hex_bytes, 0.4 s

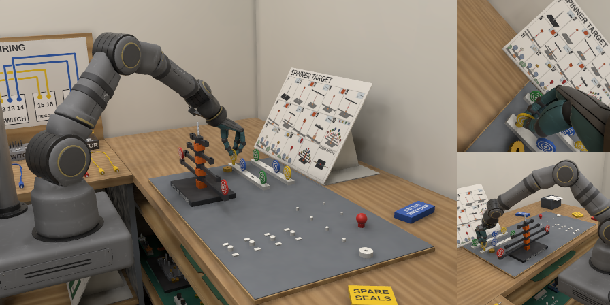R -3 426 1407, 0 100 0, 91 0 41, 0, tips 12 33 104, 20 44 106, 6 46 104. Base. Camera 487, -1 29 96, 100 4 0

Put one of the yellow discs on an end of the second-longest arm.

7D76915C48107F680DFFF800800800800800800800800800800800800
